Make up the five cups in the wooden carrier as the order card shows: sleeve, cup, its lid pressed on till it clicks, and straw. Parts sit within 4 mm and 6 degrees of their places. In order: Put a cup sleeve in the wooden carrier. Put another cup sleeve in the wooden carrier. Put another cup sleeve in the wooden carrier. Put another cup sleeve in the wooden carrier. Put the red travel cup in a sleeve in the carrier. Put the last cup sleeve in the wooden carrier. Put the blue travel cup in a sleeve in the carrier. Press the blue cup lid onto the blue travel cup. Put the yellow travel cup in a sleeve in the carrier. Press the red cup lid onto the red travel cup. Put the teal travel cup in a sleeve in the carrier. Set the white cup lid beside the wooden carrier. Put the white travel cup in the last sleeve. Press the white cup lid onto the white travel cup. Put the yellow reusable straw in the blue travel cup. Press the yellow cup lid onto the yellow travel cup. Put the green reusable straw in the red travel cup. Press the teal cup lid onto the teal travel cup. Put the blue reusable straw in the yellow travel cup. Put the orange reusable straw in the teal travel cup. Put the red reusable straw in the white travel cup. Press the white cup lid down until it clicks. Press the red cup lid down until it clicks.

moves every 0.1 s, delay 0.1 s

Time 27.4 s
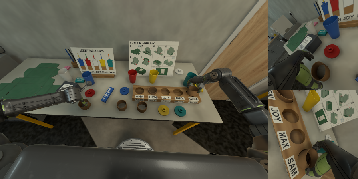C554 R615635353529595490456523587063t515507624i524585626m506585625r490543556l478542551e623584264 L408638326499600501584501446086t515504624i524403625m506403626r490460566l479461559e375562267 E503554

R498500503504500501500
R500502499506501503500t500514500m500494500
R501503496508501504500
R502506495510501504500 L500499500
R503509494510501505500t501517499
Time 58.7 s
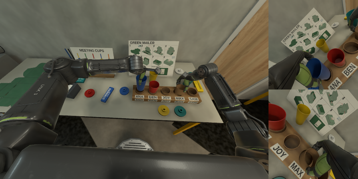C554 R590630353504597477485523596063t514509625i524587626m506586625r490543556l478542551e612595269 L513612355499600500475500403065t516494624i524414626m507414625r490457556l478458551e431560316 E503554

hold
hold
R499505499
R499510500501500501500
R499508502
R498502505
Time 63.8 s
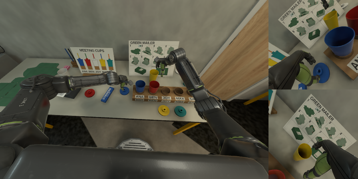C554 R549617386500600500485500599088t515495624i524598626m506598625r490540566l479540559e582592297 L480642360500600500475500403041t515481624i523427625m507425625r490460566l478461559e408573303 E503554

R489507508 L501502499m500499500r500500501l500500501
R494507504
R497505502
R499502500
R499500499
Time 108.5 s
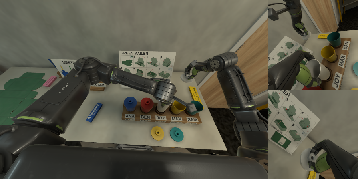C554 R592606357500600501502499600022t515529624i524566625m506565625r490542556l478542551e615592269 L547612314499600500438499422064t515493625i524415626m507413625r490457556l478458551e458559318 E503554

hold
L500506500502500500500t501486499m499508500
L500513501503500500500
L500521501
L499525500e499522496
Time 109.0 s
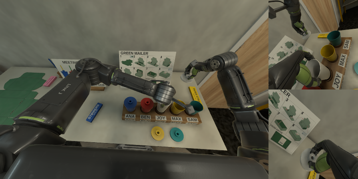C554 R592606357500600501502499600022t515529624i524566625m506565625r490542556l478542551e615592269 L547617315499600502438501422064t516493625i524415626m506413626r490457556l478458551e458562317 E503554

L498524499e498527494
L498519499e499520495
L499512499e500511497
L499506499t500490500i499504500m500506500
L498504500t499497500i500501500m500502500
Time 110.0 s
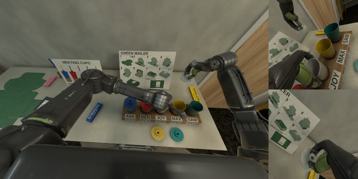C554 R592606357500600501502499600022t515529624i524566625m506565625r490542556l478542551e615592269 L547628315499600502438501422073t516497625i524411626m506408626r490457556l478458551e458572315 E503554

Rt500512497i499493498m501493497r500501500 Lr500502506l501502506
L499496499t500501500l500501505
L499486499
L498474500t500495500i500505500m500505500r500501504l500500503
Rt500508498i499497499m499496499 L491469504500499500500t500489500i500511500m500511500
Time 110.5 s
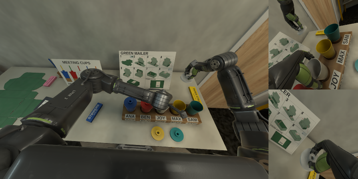C554 R592606357500600501502499600022t515529624i524566625m507565625r490543556l478542551e615592269 L547624315499600502438501422085t515503625i524404626m506403626r490459563l478461558e457569316 E503554

L483469509500498500500t500489500m500511500
R498498499 L470475517500495500500t500490500i500510500m500512500e471484506
L460482523500494500500t500490500i500510500m500512500e462486504
L455485526499493500500t500490500i500511500m500513500e456488501
L454487527499493500500t500490500i500512500m500513500
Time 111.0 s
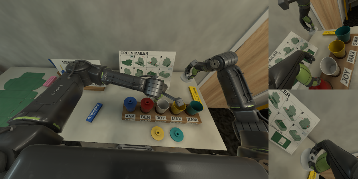C554 R592605357500600501502499600022t515528624i523566625m506565625r490543556l478542551e614591269 L532611324499600502444501417051t515487625i524420626m506422626r490460566l479461560e440561318 E503554

L454488527500493500500t500491500i500511500m500506500
L455489526500494500500t500490499i500507499m500506499
L458492524500494500500t500498499m500504499
L462497521500494500500t500495499i499505499m500506498r500499499l500500498e468495490
L474506514500496500500t500501500i499500500m500501500r500500501l501500500
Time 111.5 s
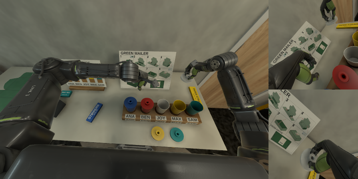C554 R592606357500600501502499600022t515529624i523566625m506566625r490543556l478542551e615592269 L509606338499600501455500411027t515476624i524433625m506434625r490460566l478461560e419558313 E503554

L485512508500498500500t500495500i499502500m500501500r500500499l500500499
L493510503t500498501i500499501m500498501r500500501l500500501
Lt500497500i500501500m500501500
Lt500501500i501499500m500499500
Lt500501500
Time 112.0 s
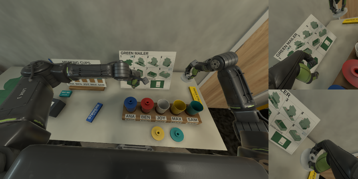C554 R592606357500600501502499600022t515529624i523566625m506566625r490543556l478542551e615592269 L503610341499600501457500410023t515472624i524435625m506435625r490460566l478461560e415560311 E503554

Lt500501500
hold
B500503499
B498510494
B497521487
R495497498500500500500 B496533481
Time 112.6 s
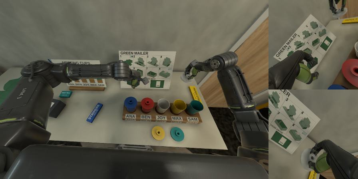C554 R591606357500600501502499600022t515529624i523566625m506566625r490543556l478542551e613592269 L502610341499600501457500410024t515473624i524434625m506434625r490460566l478461560e413560311 E503554

B494543476
B493551471
B493557467
B493561465
B493563464
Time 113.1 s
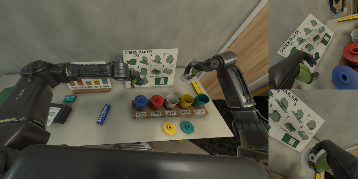C554 R592605358500600501502499600022t515529624i523566625m506566625r490543556l478542551e615592269 L502610342499600501457500410024t515473624i524434625m506434625r490460566l478461560e415560311 E503554

B493562464
B493560465
B493555468
R501499499 B494549472
B495541476
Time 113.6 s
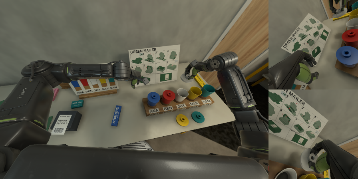C554 R593605358500600501502499600022t515529624i523566625m506566625r490543556l478542551e616592269 L503610342500600501457500410024t515473624i524434625m506434625r490460566l478461560e417560312 E503554

B496531482
B497520488
B499509495
hold
hold
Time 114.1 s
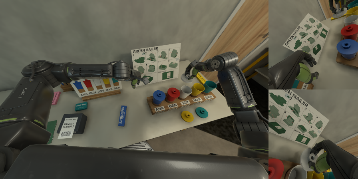C554 R593605358500600501502499600022t515529624i523566625m506566625r490543556l478542551e616592269 L504610342499600501457500410024t515473624i524434625m506434625r490460566l478461560e417560312 E503554

hold
hold
hold
hold
hold
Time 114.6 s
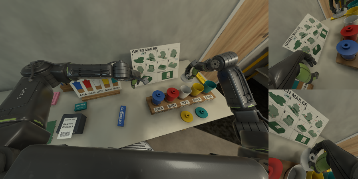C554 R592605357500600501502499600022t515529624i523566625m506566625r490543556l478542551e615592269 L503610341499600501457500410024t515473624i524434625m506434625r490460566l478461560e416560311 E503554

Rm500495498
hold
L499498499
R498495494498500500500 L493490500500499500500
R497492488496500500500 L484480502500498500500
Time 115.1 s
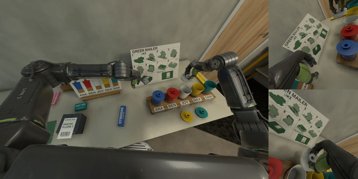C554 R592605356500600499502501600022t515528624i523566625m506565625r490543556l478542551e615591269 L502608341499600501458500409024t515473624i524434625m506434625r490460566l478461560e415559311 E503554

R497498482493500500500 L472474505500497500500
R497509476490500500500 L461472507500496500500
R497514478491500500500 L454473508500494500500
R498514486494500500500 L451475509500494500500e466486477
R498511492496500500500 L449478510500494500500e466486474
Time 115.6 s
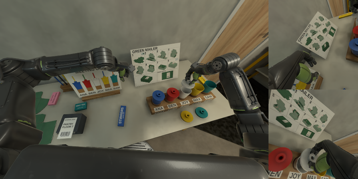C554 R592610347500599485502515599022t515528624i523566625m506565625r490543556l478542551e617591266 L481595346499600501466500406024t515473624i524434625m506434625r490460566l478461560e399552302 E503554

R499507496 L449480511500494500500
R499504497499500500500 L448483510500494500500
L448484510500494500500
L448486511500495501500
L447488511500495501500
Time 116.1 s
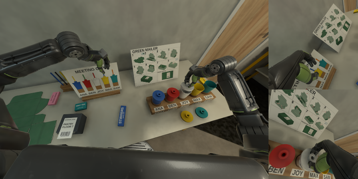C554 R591612345500599483502517599022t515528624i523566625m506565625r490543556l478542551e617592265 L453585352499600500476500403024t515473624i524434625m506434625r490460566l478461560e384548286 E503554

L447490511500494500500
L447492510500494500500e486496475
L446493510500495500500
L446495511500495500500
L447497511500494501500
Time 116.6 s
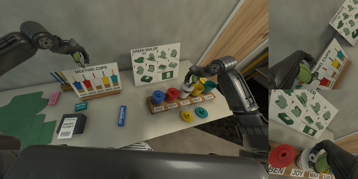C554 R591612346500599483502517599022t515528624i523566625m506565625r490543556l478542551e617592265 L424582358500600500486500401024t515473624i524434625m506434625r490460566l478461560e376547273 E503554

L447499511500494501500
L447501511501494500500
L447503510501493500500
L447505510500492501500
L448507510500492501500
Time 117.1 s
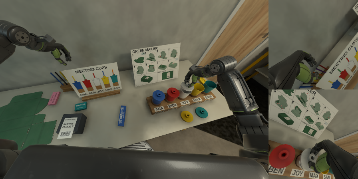C554 R592612346500599483502517599022t515528624i523566625m506565625r490543556l478542551e617592265 L394583364500600500499500400024t515473624i524434625m506434625r490460566l478461560e374548268 E503554

L449512510500491500500e500501502
L452517510500491500500e500501504
L460524508500492500500e502503505
L469531505501493501500
L482530503501495501500
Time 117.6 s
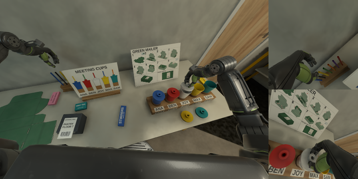C554 R592612346500599483502517599022t515528624i523566625m506565625r490543556l478542551e617592265 L370595369500600500514500401024t515473624i524434625m506434625r490460566l478461560e375550269 E503554

L493525501
L499514499
hold
hold
L501498499
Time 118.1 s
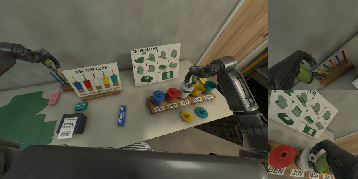C554 R592612346500599483502517599022t515528624i523566625m506565625r490543556l478542551e617592265 L368603369499600500516500401024t515473624i524434625m506434625r490460566l478461560e375552269 E503554

hold
R501500499
R502500499
Rt501509498i500497500
hold
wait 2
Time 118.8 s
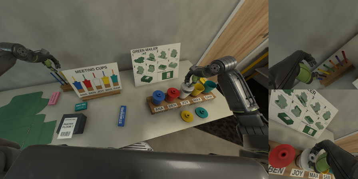C554 R592612346500599483502517599022t515529624i523567626m506565625r490543556l478542551e617592265 L368603369499600500516500401024t515473624i524434625m506434625r490460566l478461560e375552270 E503554

R504500499
R506502500
R505506500
R502509499
R500510499
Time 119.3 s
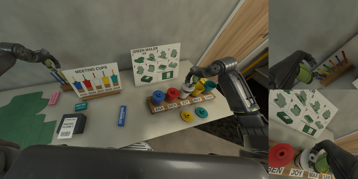C554 R594614346500599483502517599022t515529624i524567626m506565625r490543556l478542551e618592264 L368603369499600500516500401024t515473624i524434625m506434625r490460566l478461560e375552270 E503554

R500510499
R500506496
R500501493
R501500493501500500500
R501500494503500500500
